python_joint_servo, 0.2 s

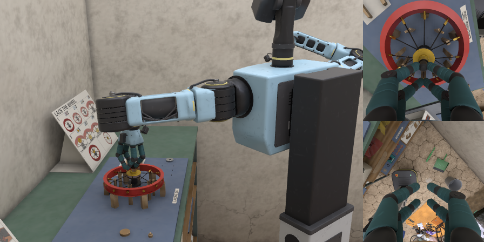R joints 112 88 -85 127 -72 111 -48, 332 -340 333, 0 0 -100, 1 -100 0, 13, tips 19 -14 131, 19 15 131, -19 15 131, -19 -14 131. L joints 85 70 -96 112 -100 85 -118, 428 326 137, -1 10 -99, -94 -33 -3, 9, tips 19 12 130, 19 -13 130, -19 -5 130, -19 5 130. Torso joints 754. Base. Camera -687 904 683, 77 -56 -30, -59 -81 -2
right.servo_j([1.956, 1.537, -1.487, 2.216, -1.263, 1.932, -0.839])
right.gripper.move(0.013)
right.move_thumb(0.019, -0.014, 0.131)
right.move_index(0.019, 0.015, 0.131)
right.move_middle(-0.019, 0.015, 0.131)
right.move_ring(-0.019, -0.014, 0.131)
left.servo_j([1.485, 1.225, -1.678, 1.955, -1.740, 1.483, -2.057])
left.gripper.move(0.009)
left.move_thumb(0.019, 0.012, 0.130)
left.move_index(0.019, -0.013, 0.130)
left.move_middle(-0.019, -0.005, 0.130)
left.move_ring(-0.019, 0.005, 0.130)
torso.move(0.754)
base.move(0.000, 0.000, 0.000)

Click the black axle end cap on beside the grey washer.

right.servo_j([1.956, 1.533, -1.487, 2.212, -1.264, 1.932, -0.839])
right.move_index(0.019, 0.014, 0.131)
right.move_middle(-0.019, 0.014, 0.130)
left.servo_j([1.473, 1.213, -1.687, 1.945, -1.751, 1.472, -2.053])
left.gripper.move(0.000)
left.move_thumb(0.019, -0.004, 0.122)
left.move_index(0.019, 0.014, 0.114)
left.move_middle(-0.019, 0.019, 0.114)
left.move_ring(-0.019, -0.020, 0.114)
